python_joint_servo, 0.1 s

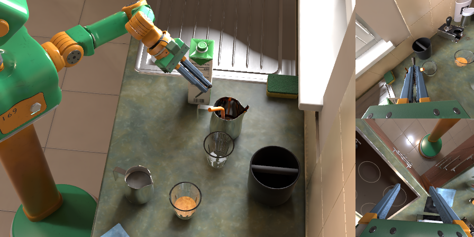R joints 151 44 -130 81 -52 104 -154, 346 -251 257, 0 0 -100, 0 100 0, 80. L joints 7 86 35 123 -113 98 27, 379 397 263, 69 35 -64, 22 -94 -27, 5. Torso joints 824. Camera 1040 -220 1472, -43 35 -83, 63 78 0
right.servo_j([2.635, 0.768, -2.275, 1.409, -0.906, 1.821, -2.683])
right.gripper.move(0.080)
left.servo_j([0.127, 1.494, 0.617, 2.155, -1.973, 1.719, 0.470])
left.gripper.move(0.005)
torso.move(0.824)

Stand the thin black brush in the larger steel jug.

right.servo_j([2.635, 0.772, -2.277, 1.418, -0.909, 1.816, -2.679])
left.servo_j([0.026, 1.331, 0.787, 2.247, -2.145, 1.728, 0.459])
left.gripper.move(0.000)
torso.move(0.825)
